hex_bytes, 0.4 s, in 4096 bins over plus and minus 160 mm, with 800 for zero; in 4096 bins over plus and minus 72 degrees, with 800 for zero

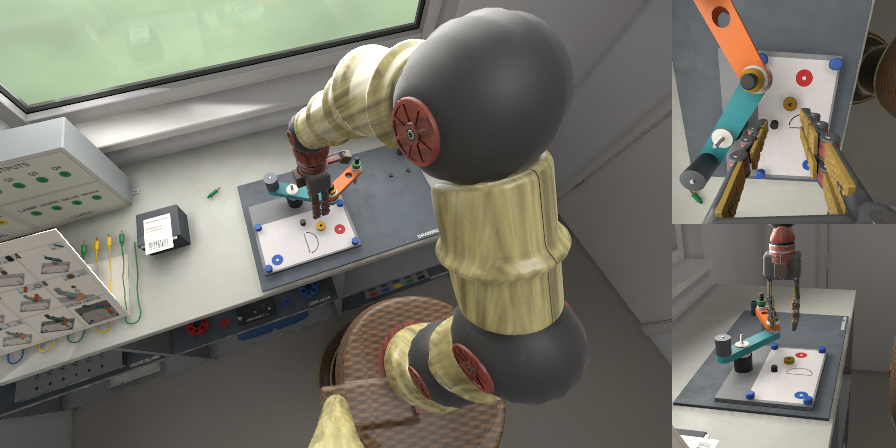R -52 726 418, -1 100 0, 42 0 -91, 43. Camera 875, 0 90 44, 100 0 0

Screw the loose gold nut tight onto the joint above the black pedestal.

818861A627FC7FE621AC4
